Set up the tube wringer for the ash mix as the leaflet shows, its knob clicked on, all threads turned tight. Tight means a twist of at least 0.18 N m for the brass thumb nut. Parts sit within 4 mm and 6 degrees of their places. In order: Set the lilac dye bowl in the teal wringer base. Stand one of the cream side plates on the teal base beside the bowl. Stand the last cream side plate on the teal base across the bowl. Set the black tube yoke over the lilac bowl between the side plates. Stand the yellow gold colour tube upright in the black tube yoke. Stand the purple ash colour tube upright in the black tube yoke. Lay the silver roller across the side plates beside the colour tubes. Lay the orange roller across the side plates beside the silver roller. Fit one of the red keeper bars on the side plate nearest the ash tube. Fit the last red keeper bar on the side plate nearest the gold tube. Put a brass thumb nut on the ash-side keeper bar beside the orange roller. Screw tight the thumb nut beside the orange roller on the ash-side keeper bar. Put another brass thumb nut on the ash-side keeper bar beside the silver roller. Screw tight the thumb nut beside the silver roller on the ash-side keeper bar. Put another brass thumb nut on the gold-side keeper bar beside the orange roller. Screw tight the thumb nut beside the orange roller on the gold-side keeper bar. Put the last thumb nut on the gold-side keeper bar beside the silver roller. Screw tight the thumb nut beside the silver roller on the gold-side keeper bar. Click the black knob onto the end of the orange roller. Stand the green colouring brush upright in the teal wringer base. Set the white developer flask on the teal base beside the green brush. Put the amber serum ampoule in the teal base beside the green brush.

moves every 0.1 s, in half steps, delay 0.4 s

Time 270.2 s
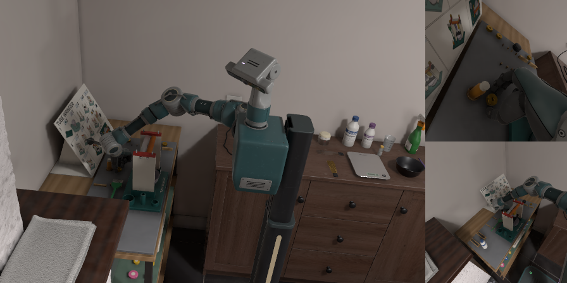C531 R422788649499600499527501596034t515522625i524572626m507572626r491540566l479539559e483696644

hold
R502496499
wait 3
Rt500507500i500494500m500494500
hold
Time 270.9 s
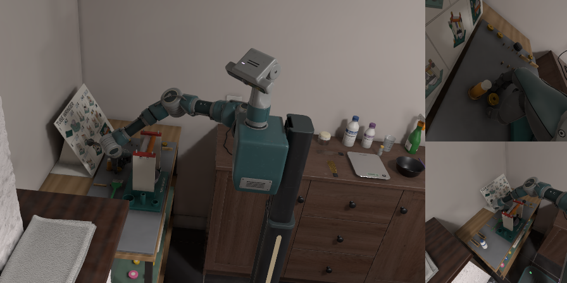C531 R421789649499600499526501596034t515522625i524572626m507572626r491540566l479539559e483696643

Rt500506500i500494500m500494500
Rt500506500i500494500m500494500
Ri500494500m500494500
Rt500502499i499498499m500499499
Rt501508497i499497498m500498498r500501499
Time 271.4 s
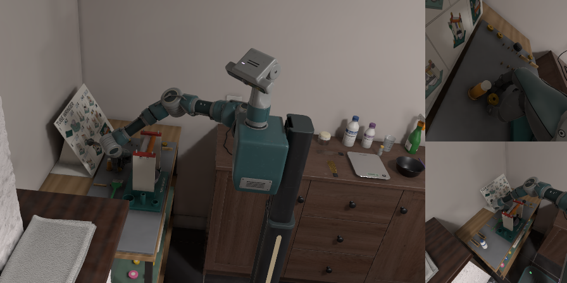C531 R421789649499600499526501596023t515528625i524566626m507567626r491540566l479539559e483696643

Rt501513496i499496498m499496497r500500497l500500497
R502498499t501515496i499494499m499494498
Rt501513496i499493498r500500497
R504490498r500500497l501500498
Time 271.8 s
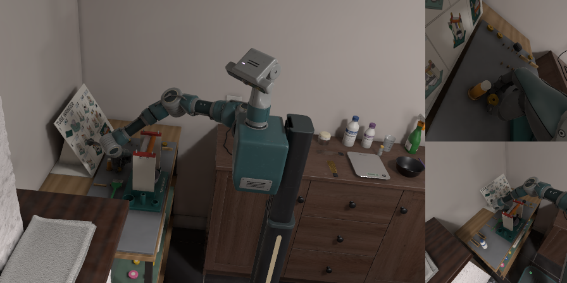C531 R421789649499600499526501596020t515528625i524563626m507564626r491540566l479539559e483696643

R504478498l501501498
R502466499r499500497l500501498e497480504
R501460497e500472504
R503468496r500501497l500500498
